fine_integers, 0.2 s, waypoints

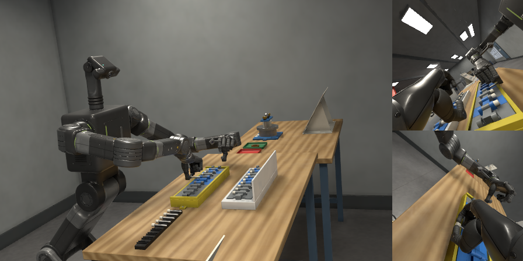R 372 93 33, -1 11 -99, 2 99 11, 1, tips 19 34 107, 19 57 108, 7 44 67, -10 42 60, -22 40 54. L 477 214 102, 8 -82 -57, -5 57 -82, 22, tips 17 -22 107, 17 -73 108, 6 -44 74, -10 -40 66, -21 -39 59. Base. Camera 1112 -1604 580, -37 91 -18, 93 36 -11
37174,9340,3343,-232,-31255,-1799,128,1878,3421,10655,1854,5679,10839,659,4418,6677,-976,4163,5969,-2165,3995,5434,47669,21399,10200,-1307,27433,-14274,2170,1684,-2153,10656,1700,-7258,10795,650,-4388,7393,-974,-3998,6597,-2148,-3923,5936,0,0,0

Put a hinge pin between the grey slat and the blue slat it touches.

38820,9413,3342,-230,-31252,-1812,50,1927,3644,10528,1901,5421,10700,657,4416,6623,-983,4162,5968,-2094,4028,5360,47664,21417,10211,-1304,27437,-14258,2162,1666,-2163,10670,1699,-7270,10799,651,-4321,7331,-976,-4006,6549,-2088,-3950,5859,-6,11,1
